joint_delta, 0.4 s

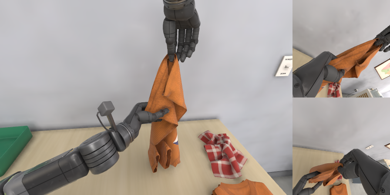R joints 151 16 -117 75 107 -93 76, 501 -122 497, 0 0 -100, 86 -51 0, 0, tips 16 46 122, 19 60 126, 4 53 125, -13 50 122, -27 52 110. L joints 64 26 -63 119 8 -45 145, 477 -106 340, 14 -99 -1, -99 -14 0, 0, tips 15 -43 122, 21 -58 125, 4 -56 125, -12 -55 122, -28 -57 109. Torso joints 275. Base. Head -6 26. Camera 112 -9 592, 87 -9 -49, -10 -99 1

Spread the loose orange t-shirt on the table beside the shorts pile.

R500500500500500500500501t502522489i500480492m501493497r500500500l500500500 L498511504506506505498522t500515503i500493500m500492500r500491500l500491500 B500500500
